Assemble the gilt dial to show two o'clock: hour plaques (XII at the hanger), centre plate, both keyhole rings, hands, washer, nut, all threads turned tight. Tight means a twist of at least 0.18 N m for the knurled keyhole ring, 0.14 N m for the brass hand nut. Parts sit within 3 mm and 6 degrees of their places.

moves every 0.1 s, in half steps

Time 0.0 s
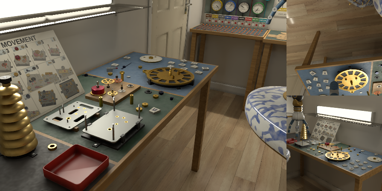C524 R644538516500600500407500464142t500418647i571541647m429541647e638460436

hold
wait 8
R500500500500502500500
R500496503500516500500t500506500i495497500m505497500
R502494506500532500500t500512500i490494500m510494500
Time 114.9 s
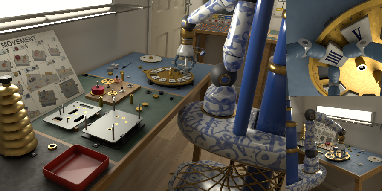C524 R553612575500600500413500450029t500478631i520511632m480511632e600510521

R500498500t500499500i499500500m501500500
R500496500i501500500m499500500
R501494502502502499500t500498500i502501500m498501500
R502488503503510500500t500497500i503502500m497501500
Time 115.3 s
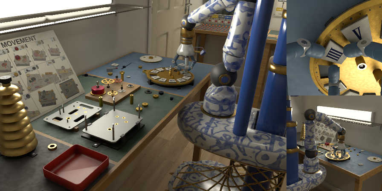C524 R553611575500600500412501452032t500476632i521511632m478512632e601510521

R504484505501522502500t500496500i504503500m497502500
R505486511501546502500t500496501
R506490515503566500500
R508492519504578502500
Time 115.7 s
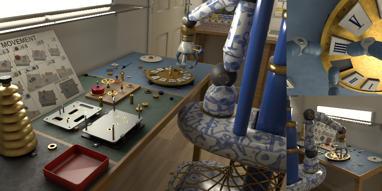C524 R554608578500600502401500489039t500472632i524514632m476513632e601510519

R509494523504586502500
R510494525502590503500
R509496526504590505500
R509496526505588506500
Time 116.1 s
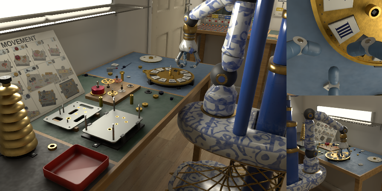C524 R556607583500600505412497548040t500472633i524514632m476513632e597510518

R506498525505588506500
R505498528504590505500
R504498529502588506500
R503500532503588508500
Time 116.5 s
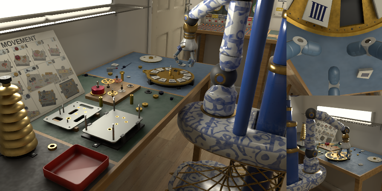C524 R557606590500600508471493595040t500472633i524514632m476513632e592509519

R503502532503586508500
R503502535503586508500
R504502536503588508500
R501502536504586509500
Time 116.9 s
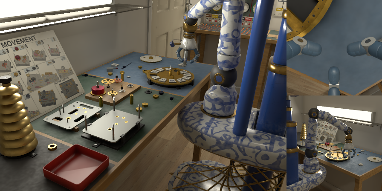C524 R558607598500600510538491592040t500472633i524514632m476513632e586509523

R500504537503584510500
R499506540503584510500
R500506542501586509500
R500506542500586510500
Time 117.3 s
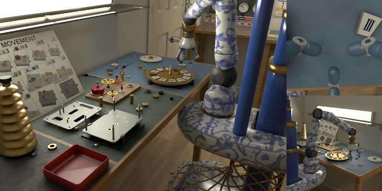C524 R558608606500599511582494556040t500472633i524514632m476513632e579510529

R499508543501584512500
R499508543503584510500
R499508543503584510500
R499510540501582512500e461514528
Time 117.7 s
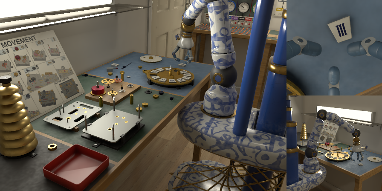C524 R558610616499599512599502486040t500472633i524514632m476513632e572512536

R500510537501580512500
R498510531501572512500
R500508524500560510500
R499506516500544507500
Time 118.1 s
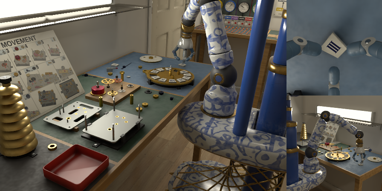C524 R558612623498599512579509439040t500472633i524514632m476513632e564515541

R499504508501532504500
R501502504501516502500
hold
R500500500500500500500
hold
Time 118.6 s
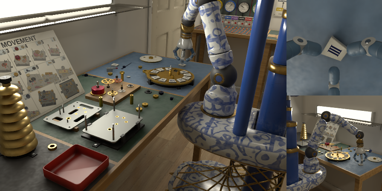C524 R558613624498599513572511431040t500472633i524514632m476513632e563516542

R500502500497500500500
R499516498486500498500
R498528497475498496500
R497526500480498497500
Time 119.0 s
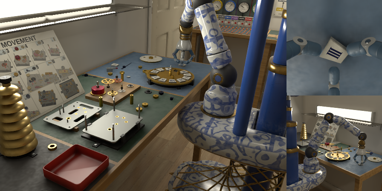C524 R557617623500600501572501431040t500472633i524514632m476513632e559519547

R500516500
R502508499
R500502500
hold
hold
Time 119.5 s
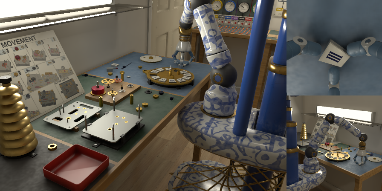C524 R558618623500600500572500431040t500472633i524514632m476513632e558521550

Rt500504500i498499500m502499500
Rt500506500i496498500m504498500
Ri496498500m504498500
Rt500504500i496498500m504498500
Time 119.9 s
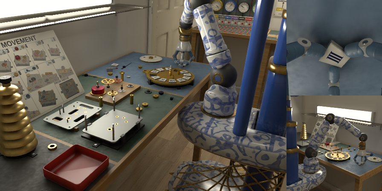C524 R558618623500600500572500431031t500477633i521512633m479512632e558521550

Ri496498500m504498500
Rt500499499i499499499m501500499
Rt500501498i495497497m504498497
Rt500504497i492496495m508496495
R500496500t500505497i491495495m509495495
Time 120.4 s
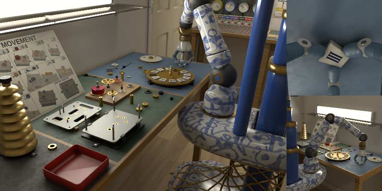C524 R558618623500600500572500431029t500478632i520511632m480511632e558521550

R500480497500494500500i491496495
R499462496500484500500t500503498i492497495m507497496
R497454490500462500500t500502499i494497496m506498497
R494456482500438500500
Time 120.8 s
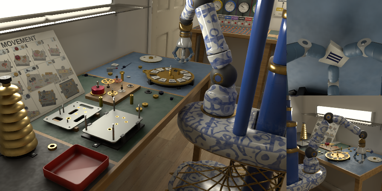C524 R557613622500600500579500438029t500478631i520511632m480510632e561518547

R494462477500422500500i493497496
R492472476500414500500t500503499i492497496m508498496
R491480474500410500500t500504498i491496495
R491484474500410500500m509497495
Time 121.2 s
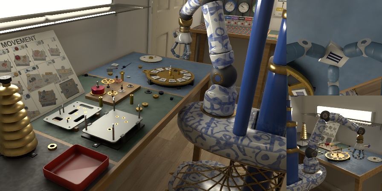C524 R556605617500600500600500495029t500478631i521511632m480510632e567514541

R491486474500408500500
R491488474499406498500
R491492474499408498500
R491492474500408500500
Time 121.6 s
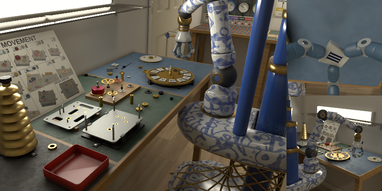C524 R553602611500600500573500568029t500478631i521511632m480510632e572512536

R493492473500408500500
R493494473500406500500
R492496476500408500500
R492496476500408500500
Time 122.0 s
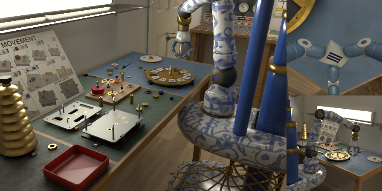C524 R552601605500600501510499599029t500478631i521511632m480510632e576511532

R491500474499406498500
R491500474499408498500
R491500474499408498500
R491500474500408500500
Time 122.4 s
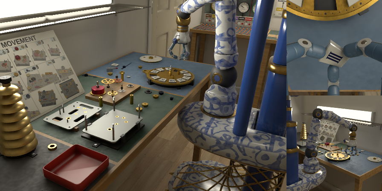C524 R550601600500600500450500586029t500478631i521511632m480510632e579510528

R491502474498408501500
R491502474497408500500
R491502474499408498500
R491504474500406500500
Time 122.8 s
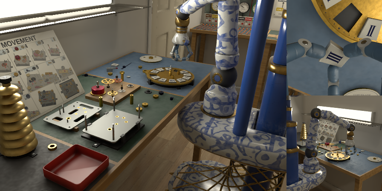C524 R548602593500600500403500524029t500478631i521511632m480510632e581509525

R491504474500406500500
R491504474500408500500t500503499i490496494m510498495
R491506474500408500500
R492510476500412500500
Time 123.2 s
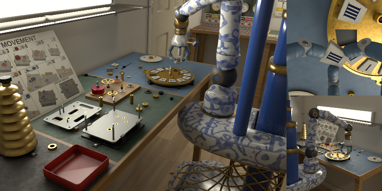C524 R546603588500600500411500454029t500478631i521511632m480510632e584509522

R495512479500422500500
R494512482500434500500
R495514486500452500500
R497516492500470500500
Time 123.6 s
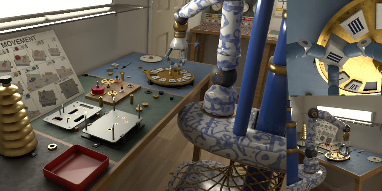C524 R545606584500600500445500417029t500478632i521511632m480510632e585509521

R499510496500486500500
hold
R500500500500500500500
hold
Rt500504499i489495494m511497494
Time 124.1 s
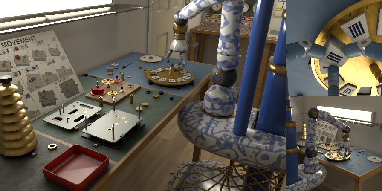C524 R544607583500600500451500413029t500478632i521511632m480510632e584509522

R500508500t500505498i488495493m512497493
R500518500
R500516500
R500512500
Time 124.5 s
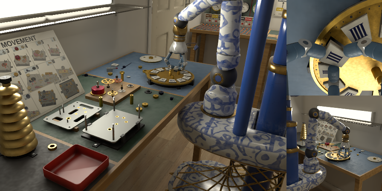C524 R544610583500600500450500413029t500478632i521511632m480510632e583509522

R500510500i487495492
R500508500
hold
hold
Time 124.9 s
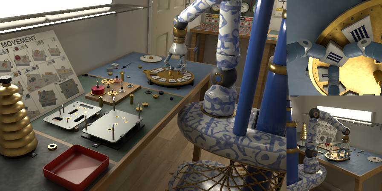C524 R544612583500600500450500413029t500478632i521511632m480510632e583509523

hold
Rt500502499i493497497m507498497
R500498500t500499500i499500500m501500500
R500496500i501500500m499500500
R500494500500502500500t500498500i502501500m498501500
R497486502500510500500t500498500i502501500m498501500
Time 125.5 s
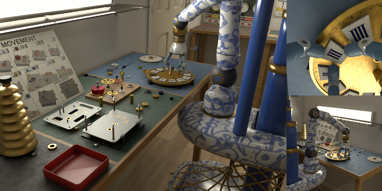C524 R544611583500600500450500414031t500477632i522511632m479511632e583509523

R492480506501522502500t500496500i503502500m496503500
R481480508504542505500i502502500
R471482514505564506500t500497500
R463484514505576506500
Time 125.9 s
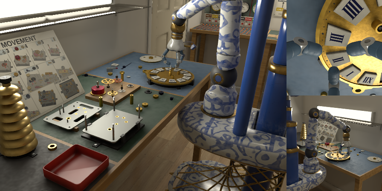C524 R540607585498600503425500434039t500473632i524513633m476513632e583509523

R459486515503582508500
R456490514503584510500t500500501
R454492516502584513500
R452494515501584514500
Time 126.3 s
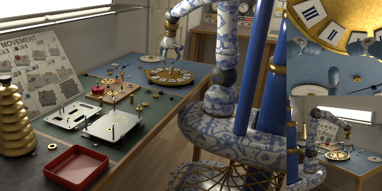C524 R529604589493599508400493500040t500472633i524514633m476513632e580509524

R450496516498582514500
R448498517496582515500
R447500516497582517500
R446502517496582518500
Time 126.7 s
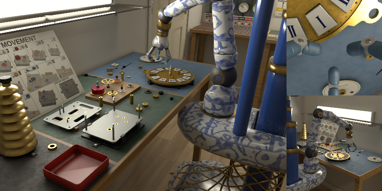C524 R517604593489599512421484559040t500472633i524514633m476513632e574510528

R445502520493580517500
R445504520493578517500
R444506521491578519500
R442506522490578520500
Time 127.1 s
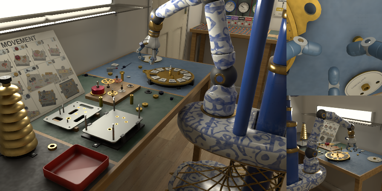C524 R505605598484598514471482594040t500472633i524514633m476513632e566513532

R444506525490576520500
R443508524488574521500
R441510525486574522500
R441510528485574523500
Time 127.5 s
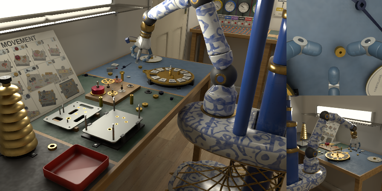C524 R491607604478596515530492595040t500472633i524514633m476513632e557516536

R443510526483572524500
R441510528480572524500
R444508528479570522500
R445508527479568522500
